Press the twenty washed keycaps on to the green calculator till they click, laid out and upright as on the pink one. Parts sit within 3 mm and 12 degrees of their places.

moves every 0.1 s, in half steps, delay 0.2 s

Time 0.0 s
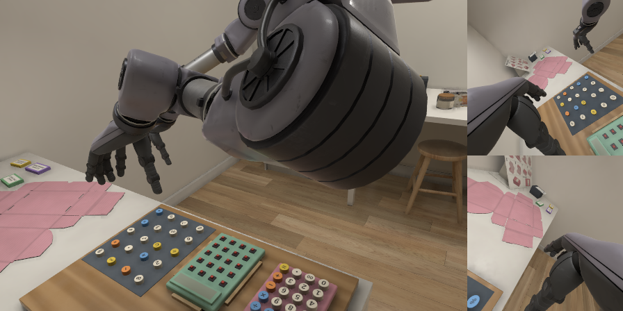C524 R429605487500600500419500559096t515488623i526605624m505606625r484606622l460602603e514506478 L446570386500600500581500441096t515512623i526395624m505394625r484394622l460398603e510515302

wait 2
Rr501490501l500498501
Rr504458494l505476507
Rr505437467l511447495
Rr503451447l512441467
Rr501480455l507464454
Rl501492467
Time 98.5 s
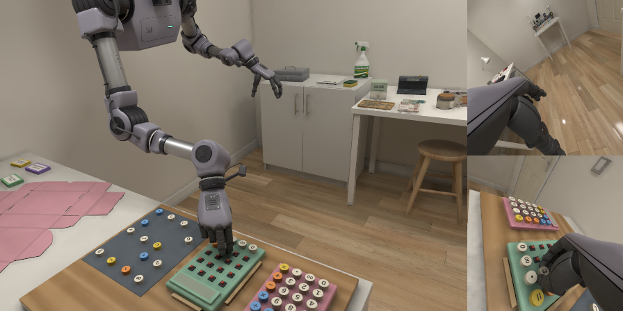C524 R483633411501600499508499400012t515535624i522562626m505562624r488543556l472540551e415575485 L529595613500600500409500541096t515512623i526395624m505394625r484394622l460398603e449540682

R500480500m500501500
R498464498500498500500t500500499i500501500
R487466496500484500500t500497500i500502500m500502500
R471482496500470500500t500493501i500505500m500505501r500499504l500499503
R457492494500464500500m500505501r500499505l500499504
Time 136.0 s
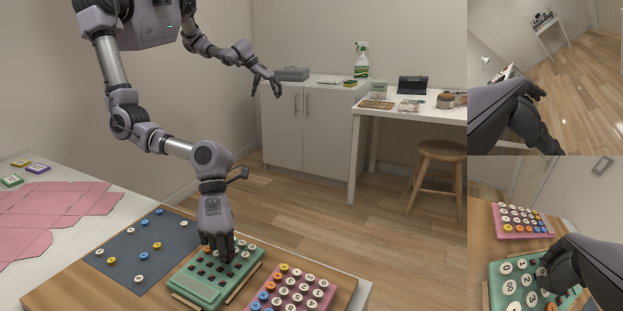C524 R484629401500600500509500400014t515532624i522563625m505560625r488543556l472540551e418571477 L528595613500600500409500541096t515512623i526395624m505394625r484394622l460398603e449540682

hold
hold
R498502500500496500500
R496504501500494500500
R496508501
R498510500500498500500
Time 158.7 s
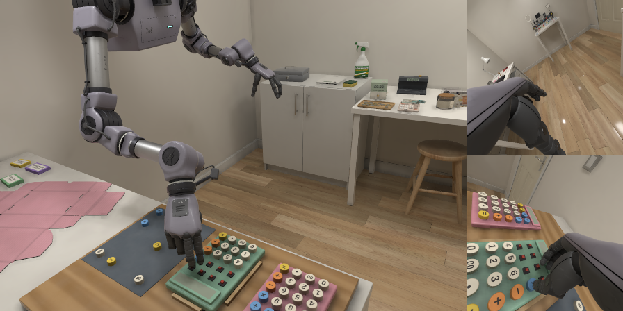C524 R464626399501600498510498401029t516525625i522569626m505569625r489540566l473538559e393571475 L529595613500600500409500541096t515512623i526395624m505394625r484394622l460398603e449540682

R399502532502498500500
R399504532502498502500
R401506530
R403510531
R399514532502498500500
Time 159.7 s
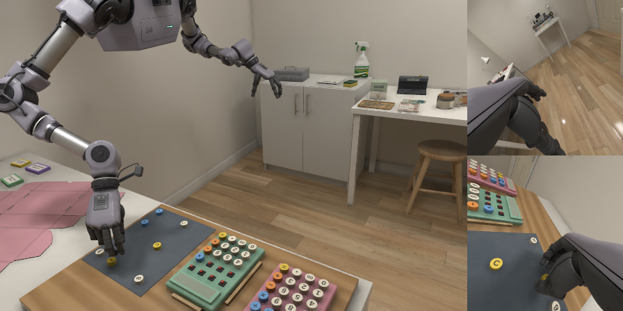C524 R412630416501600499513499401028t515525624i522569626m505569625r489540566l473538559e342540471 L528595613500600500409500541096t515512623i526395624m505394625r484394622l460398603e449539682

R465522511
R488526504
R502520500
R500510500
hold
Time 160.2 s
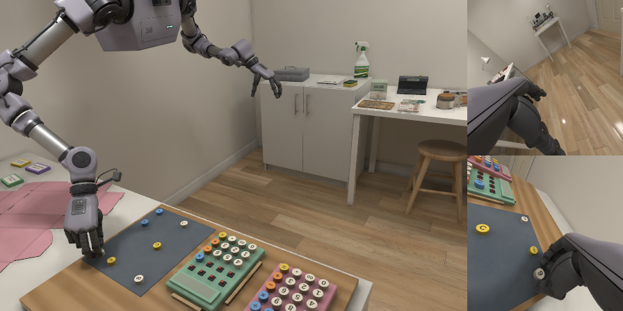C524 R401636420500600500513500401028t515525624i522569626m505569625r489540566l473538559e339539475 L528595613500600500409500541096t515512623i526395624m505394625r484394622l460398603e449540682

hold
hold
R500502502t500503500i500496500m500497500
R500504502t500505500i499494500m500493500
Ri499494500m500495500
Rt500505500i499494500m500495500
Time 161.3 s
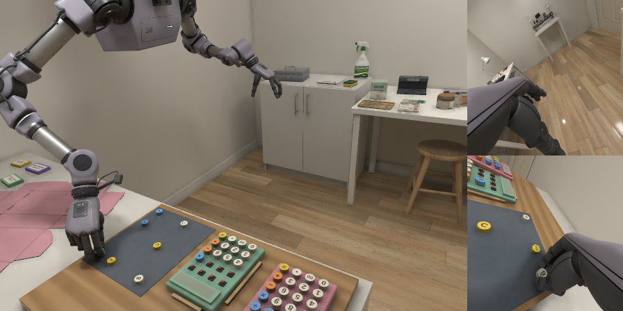C524 R401636420500600500513500401015t515530625i522561626m505560625r489540566l473538559e339540476 L528595613500600500409500541096t515512623i526395624m505394625r484394622l460398603e449540682

R504470499500502500500r500500497l500500497
R523472493i499493498r500500497
R547482488500502500500m500495498r500500497l500500498
R574486482r500500497l500500498
R588488476
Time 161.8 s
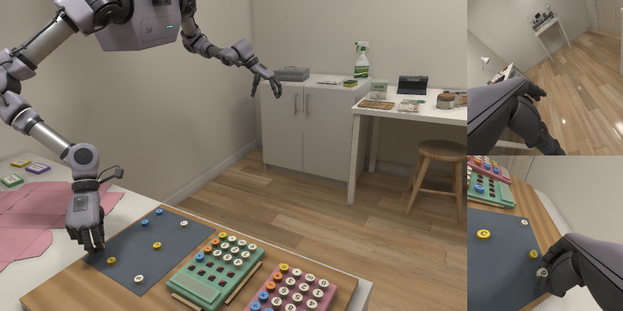C524 R406631419500600500512500401014t515532624i522560626m505560625r489540561l473538556e340538471 L528595613500600500409500541096t515512623i526395624m505394625r484394622l460398603e449540682

R595486475r500501497l500501498
R593486475
R593488475r500501498l500501498
R595488473500502500500
R593490475r500501499l500501498
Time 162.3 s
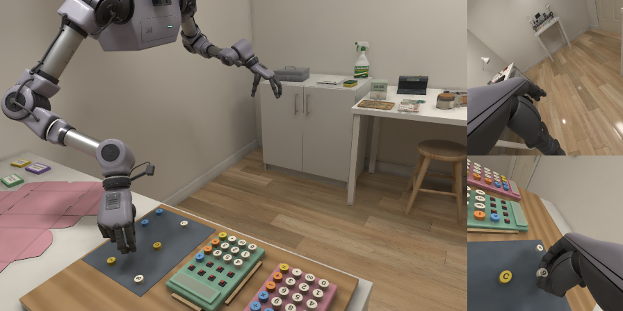C524 R433627411500600500512500401014t515532624i522560626m505560625r488541557l473539553e357557474 L528595613500600500409500541096t515512623i526395624m505394625r484394622l460398603e449540682

R595492473
R595496475
R591498475
R590500476
R591502473
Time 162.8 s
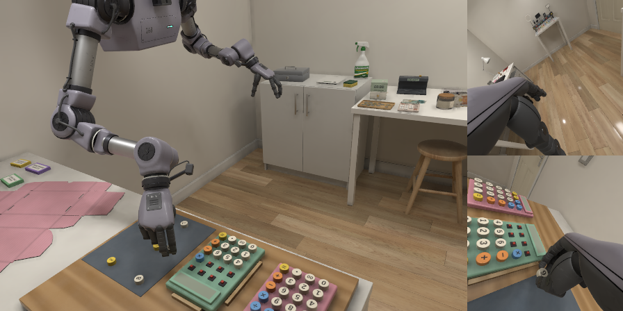C524 R455626405500600501511501401014t515532624i522560626m505560625r488542556l472540551e385570476 L528595613500600500409500541096t515512623i526395624m505394625r484394622l460398603e449540682

R580504479
R558508484
R531512492
R510512497
R500512500
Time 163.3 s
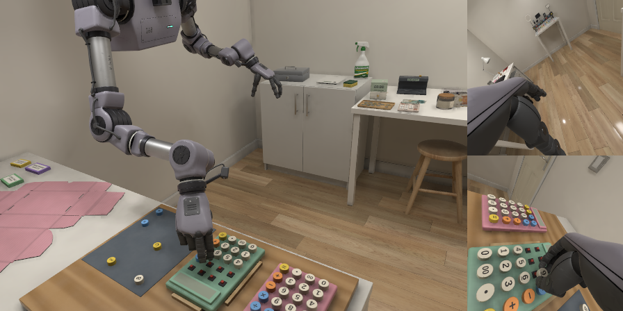C524 R474628400500600500511500401014t515532624i522560626m505560625r488542556l472540551e407572476 L529595613500600500409500541096t515512623i526395624m505394625r484394622l460398603e449540682

R498508500
hold
hold
hold
hold
R500502498500506500500
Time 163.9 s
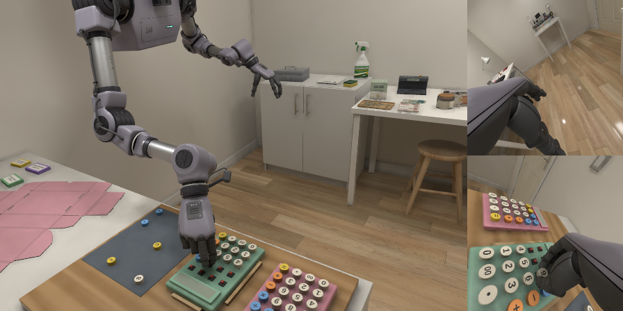C524 R473630400500600500511500401014t515532624i522560626m505560625r488542556l472540551e407572476 L528595613500600500409500541096t515512623i526395624m505394625r484394622l460398603e449540682

R499504496500508500500
R501508496500506500500
R500510498
R500508500
hold
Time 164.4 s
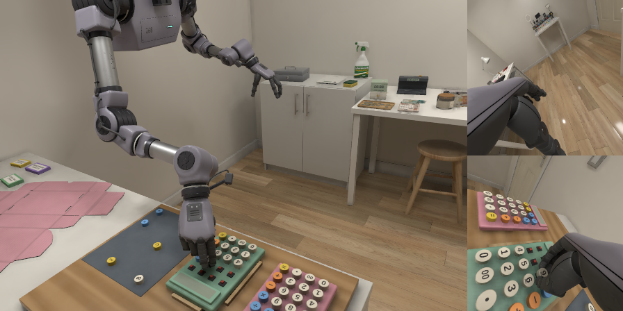C524 R473631399500600500507500400014t515532624i522560626m505560625r488542556l472540551e409572476 L528595613500600500409500541096t515512623i526395624m505394625r484394622l460398603e449540682

hold
hold
R500502500t502518494i499489496m500492496
R498504502t504528489i499484494m500487494l500500501
R498508502t504530487i499483493m500486493l500501500
R497514505
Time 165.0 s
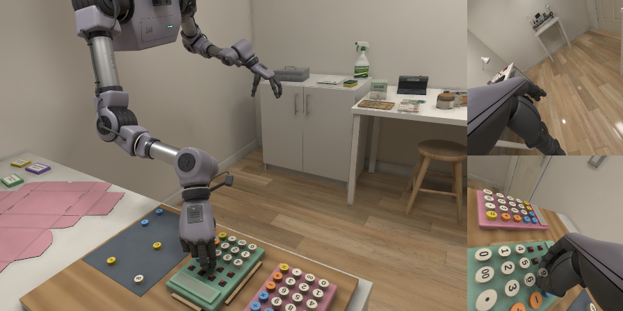C524 R473632399500600500507500400012t515532624i522560625m505560624r488542556l472540551e409572476 L528595613500600500409500541096t515512623i526395624m505394625r484394622l460398603e449540682

R495520509r500501499
R493526511
R493526511
R491524511502500502500
hold
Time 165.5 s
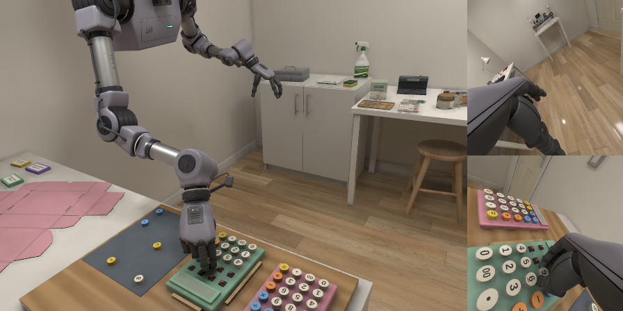C524 R474633399501600499507499400011t515533624i522559625m505559624r488543556l472540551e409572477 L529595613500600500409500541096t515512623i526395624m505394625r484394622l460398603e449540682

hold
R495516507t502517494i499491497m500493497
R496508503t500502500i500499500m500499500
R498504500t500499500i500501500m500501500
R500496500
R500478500i500501500m500501500
R498462498500502500500t500500499
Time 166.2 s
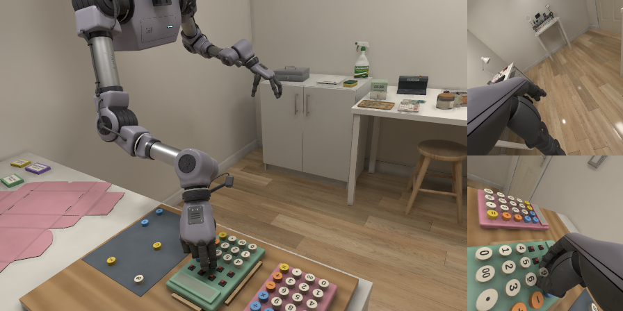C524 R474632399500600500507500400016t515530624i522561625m505561624r488543556l472540551e409572476 L528595613500600500409500541096t515512623i526395624m505394625r484394622l460398603e449540682

R488466498500516500500t500496500i500503500m500504500
R473484498500530500500t500495501i501506500m500505501r500498504l500498503
R461494495500536500500t500496501m500505501r500497506l501497505
R451496493500538502500i500504500r500498507l501498506
R449498493500538502500m500502500r500499506l500499505
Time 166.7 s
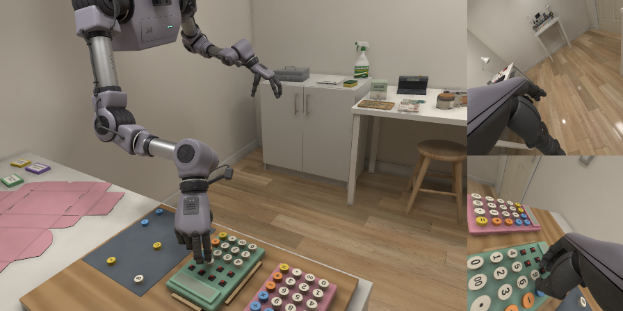C524 R470626399500600500492500400024t515527624i522566625m505566625r488542558l473539553e407572475 L528595613500600500409500541096t515512623i526395624m505394625r484394622l460398603e449540682

R449502495500538500500
R449504495500536500500r500500502
R447506493500536500500r500500501l500500501
R447506493500538502500r500500501
R449504495500538502500
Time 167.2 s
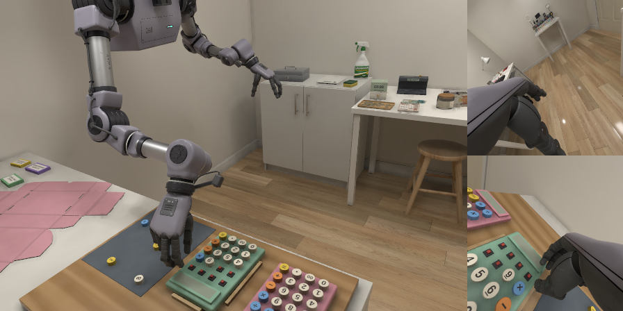C524 R454627397500600500455500411027t515526624i522569625m505568625r489540565l473537559e403571473 L528595613500600500409500541096t515512623i526395624m505394625r484394622l460398603e449540682

R449502495500538500500
R449504493500536500500
R449514493500536502500
R451526495500538500500
R457524496500538500500
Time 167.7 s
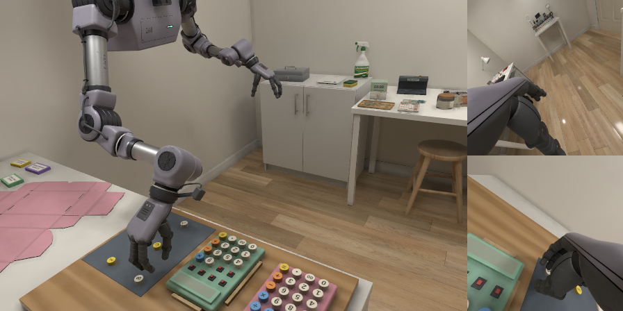C524 R442628395500600500429500429028t515526624i522569625m505568625r489540566l473537559e399569469 L528595613500600500409500541096t515512623i526395624m505394625r484394622l460398603e449540682

R465518495500534500500
R483520496500520500500
R496524501
R500520502
R500510500
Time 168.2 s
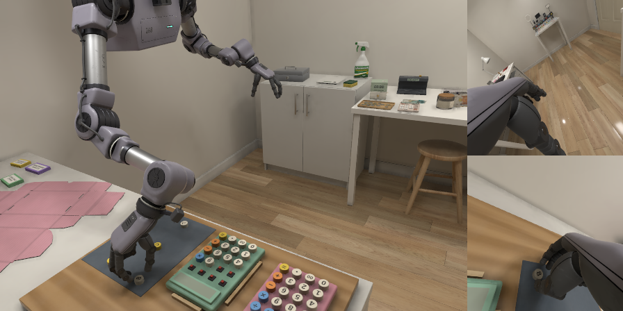C524 R433634394500600499413500451028t515526624i522569625m505568625r489540566l473537560e401568467 L528595613500600500409500541096t515512623i526395624m505394625r484394622l460398603e449540682

hold
hold
hold
R500504500502500502500t500503500i500496500m500497500
R500506500t500505500i499495500m500494500
Ri499495500m500496500
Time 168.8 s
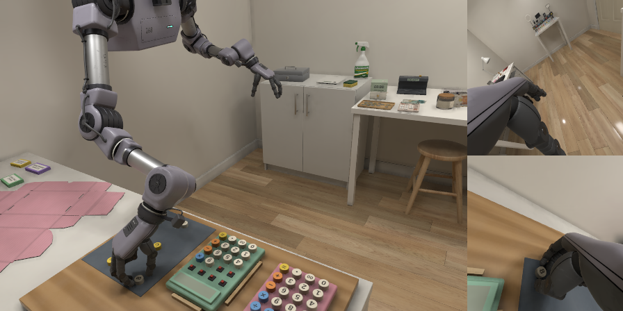C524 R433636394500600500413500451026t515526624i522568625m505567625r489540566l473537560e402568467 L528595613500600500409500541096t515512623i526395624m505394625r484394622l460398603e449540682

Rt500504500i499494500m500496500
Rt500504500i499495500m500496500
Rt500499500i500499500
R500500500t500504499i500497499m500500499
R500496500500498500500t501509497i500495498m500499499r500500498l500500498
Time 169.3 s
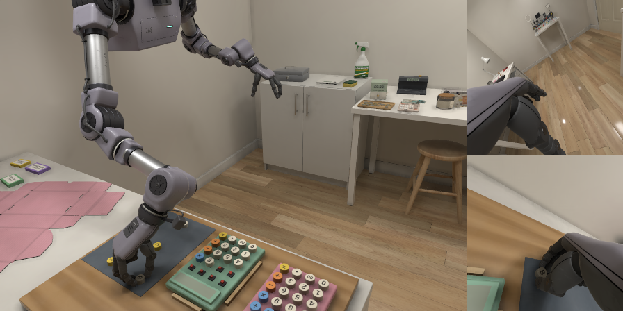C524 R433636394499600500413500451016t515530625i522562626m505560625r489540566l473537560e403568467 L528595613500600500409500541096t515512623i526395624m505394625r484394622l460398603e449540682

R500484500500490500500t501513497i499493498m500497499r500500497
R502472500500478500500t502511497m500497499r500500497l500500497
R514474500500470500500t502511497i499492497m500496498r500500497
R531482502500468500500t502510497r500500497l500500498
R547478502500466500500r500500497l500500498
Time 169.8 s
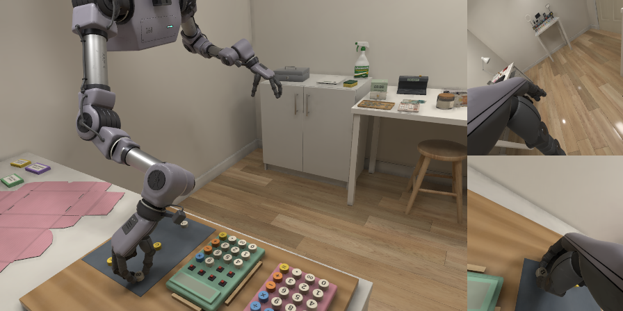C524 R434632394499600500421500439014t515532624i522562626m505560624r489540562l473537556e398568468 L528595613500600500409500541096t515512623i526395624m505394625r484394622l460398603e449540682

R557472500500466498500
R561480500500464498500i499493498m500497499r500501497l500501498
R559492500500464500500
R561498502500464500500r500501498l500501498
R561498502500466500500
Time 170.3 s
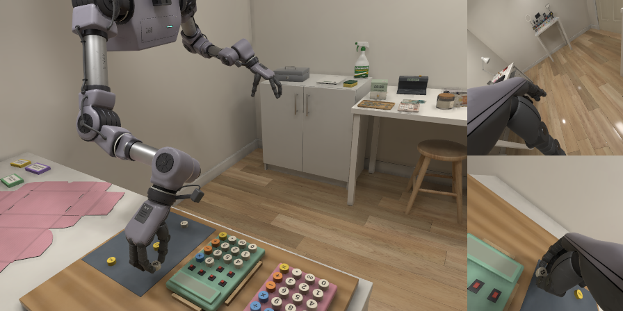C524 R447627394499600500442500419014t515532624i522562625m505560624r488541558l473538554e402570470 L528595613500600500409500541096t515512623i526395624m505394625r484394622l460398603e449540682

R559496502500466500500i499492498r500501499l500501498
R559494502500466498500
R559496500500466498500
R559498500500466500500
R559500500500466500500
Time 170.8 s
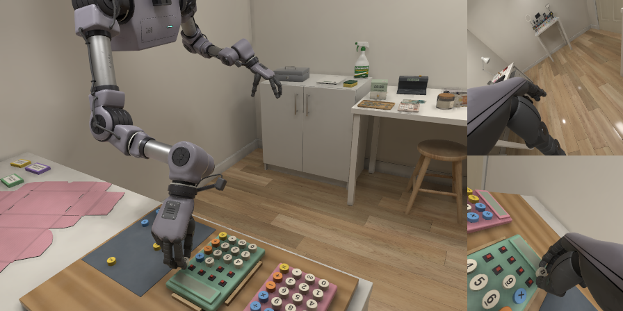C524 R465626395499600500474500403014t515532624i522562626m505560624r488542556l472539551e409571472 L528595613500600500409500541096t515512623i526395624m505394625r484394622l460398603e449540682

R559502502500464498500
R547506502500466498500
R536508501500468500500
R520512499500480500500
R508514501
